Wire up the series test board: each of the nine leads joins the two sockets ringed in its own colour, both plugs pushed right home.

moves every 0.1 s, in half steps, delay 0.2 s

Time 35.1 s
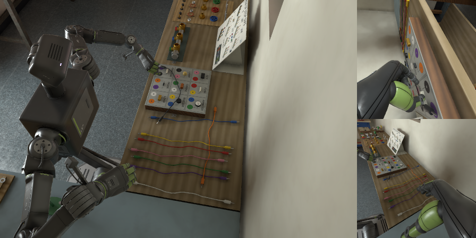C554 R450716351475587543586500551096t515488623i521606624m504606625r487607622l472604602e395730297 L477793550574566514482499598015t515474624i515433625m507456575r490459566l478461559e370739556

L482464495499504513500
L487458499496506524500
L494458499495506529500
L502458499494506532500
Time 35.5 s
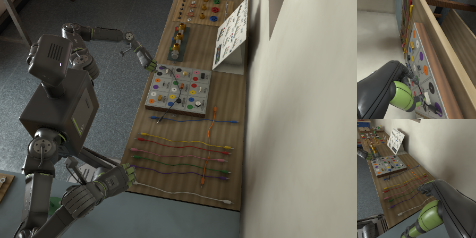C554 R450716351475587543586500551096t515488623i521606624m504606625r487607622l472604602e395730297 L474788549570571512484499599015t515474624i515433625m507456575r490459566l478461559e368736555

L503456498495506534500
L506456494495506534500
L505460490497506533500
L504462483498506534500
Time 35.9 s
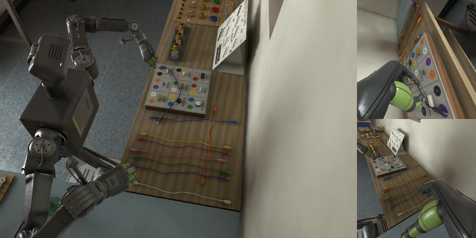C554 R450716351475587543586500551096t515488623i521606624m504606625r487607622l472604602e395730297 L473778548548588505489500599015t515474624i515433625m507456575r490459566l478461559e378725560

L503464479498506534500
L503466475497508533500
L501470471499508532500
L502474470500506531500
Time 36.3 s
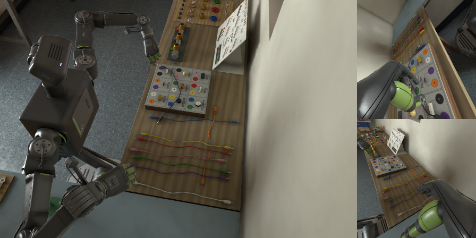C554 R450716351475587543586500551096t515488623i521606624m504606625r487607622l472604602e395730297 L472770544524597501495500600015t515474624i515433625m507456575r490459566l478461559e390722563

L502480473500504526500
L501486478498504520500
L500492488499502510500
hold
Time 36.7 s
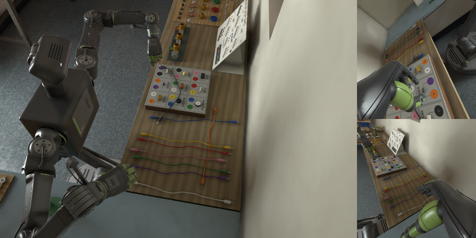C554 R451716351475587543586500551096t515488623i521606624m504606625r487607622l472604602e395730297 L472766539506600500498500600015t515474624i515433625m507456575r490459566l478461559e398723563

hold
hold
hold
B499503498
B495510492
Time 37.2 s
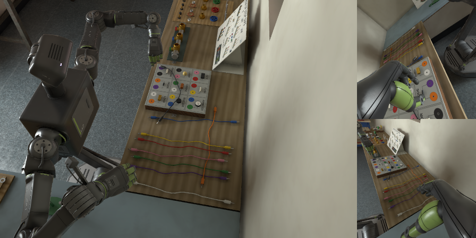C554 R450716351475587543586500551096t515488623i521606624m504606625r487607622l472604602e395730297 L472766538504600500499500600015t515474624i515433625m507456575r490459566l478461559e401723563

B490521483
B485532475
L496502512498500501500 B481542468
B478549462
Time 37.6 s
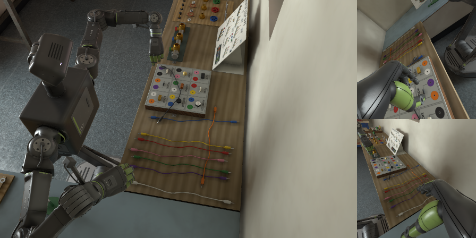C554 R448717352476586544587500549096t515488623i521606624m504606625r487607622l472604602e390730302 L474765539504600500501499600015t515474624i515432625m507456575r490459566l478461559e403723568

B476554458
B475557455
L501498497 B475558454
B475557455
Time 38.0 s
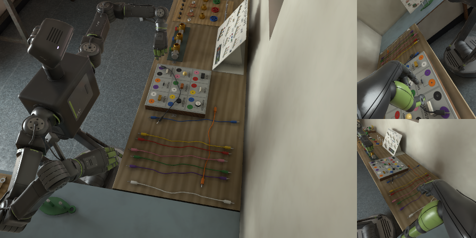C554 R432716369481587546592500539096t515488623i521606624m504606625r487607622l472604602e370730324 L479766552503600499513500599015t515474624i515432625m507456575r490459566l478461559e413723587

B477553459
B479547463
B482539469
B486530476
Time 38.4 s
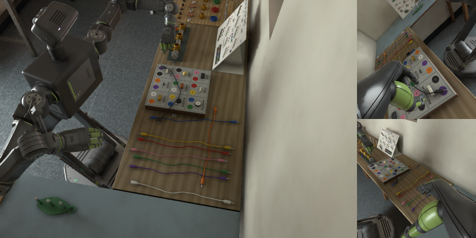C554 R417716390488587548597500526096t515488623i521606624m504606625r487607622l472604602e349730354 L489766564503600499526500597015t515474624i515432625m507456575r490459566l478461559e428723608

B491519484
B496509493
hold
hold
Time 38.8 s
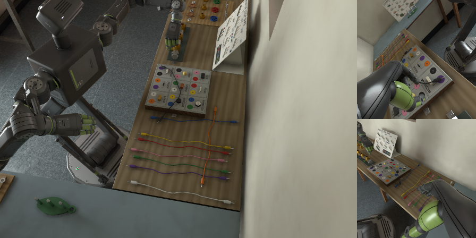C554 R410716403491587549598500518096t515488623i521606624m504606625r487607622l472604602e339730372 L495766571503600498534501594015t515474624i515432625m507456575r490459566l478461559e438723619

hold
hold
hold
hold
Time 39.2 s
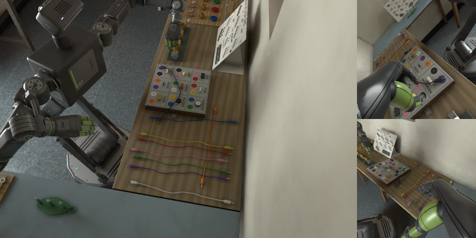C554 R410717401491586550598500518096t515488623i521606624m504606625r487607622l472604602e339730372 L495766570503600499534500594015t515474624i515432625m507456575r490459566l478461559e438723619

hold
hold
L490486492
L480476484501500502500
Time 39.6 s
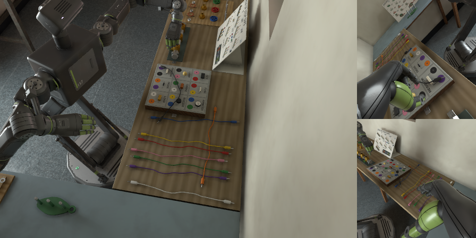C554 R410716402491587549598500518096t515488623i521606624m504606625r487607622l472604602e340730372 L495766571503600499534500594015t515474624i515432625m507456575r490459566l478461559e438723619

L468480473505504511500
L463496464511508524500
L467522466512510530500
L477546474513510532500
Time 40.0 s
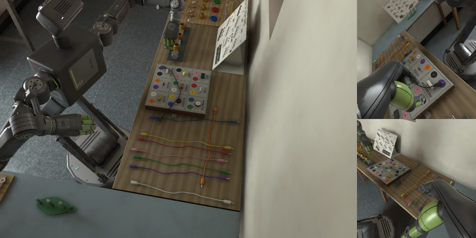C554 R410716402491587549598500518096t515488623i521606624m504606625r487607622l472604602e340730372 L491763567499600500535500594015t515474624i515432625m507456575r490459566l478461559e438723619

L487558482515510531500
L493562488515510531500
L497558492514508529500
L498550494512506523500
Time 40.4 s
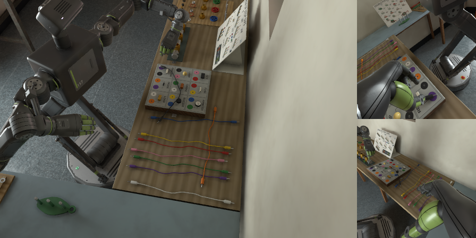C554 R410716402491587549598500518096t515488623i521606624m504606625r487607622l472604602e340730372 L485771562476597511542500591015t515474624i515432625m507456575r490459566l478461559e447725615

L498542497509506514500
L497538499
L497532499501500502500
L498524501
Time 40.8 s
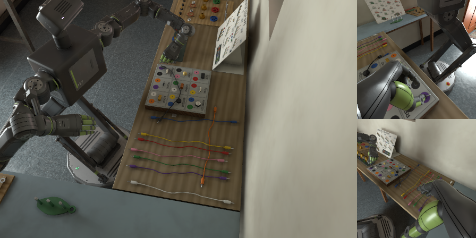C554 R411716402491587549598500518096t515488623i521606624m504606625r487607622l472604602e340730372 L484783561460589521547500588015t515474624i515432625m507456575r490459566l478461559e457729609

L498512501
hold
hold
hold
